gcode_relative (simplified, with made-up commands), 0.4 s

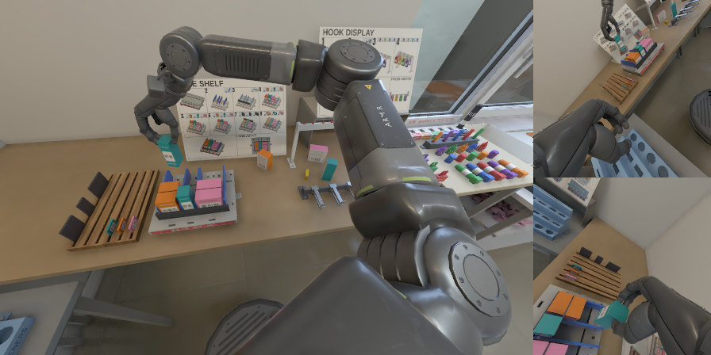R 553 -67 223, 1 1 -100, 64 77 1, 26, tips 15 26 124, 24 67 125, 6 67 125, -10 42 56, -22 42 51. L 305 400 207, 0 -1 -100, -70 71 0, 16, tips 14 -31 124, 24 -62 125, 6 -62 125, -10 -40 66, -22 -39 60. Base. Head -36 45. Camera 86 -46 509, 53 -42 -74, -58 -81 4

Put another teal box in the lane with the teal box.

T1 G91 G1 X-54.2 Y-0.3 Z4.8 A0.0 B-0.2 C10.6 S11.1
T2 G91 G1 X-0.7 Y0.0 Z0.2 A0.0 B0.0 C0.0 S16.1
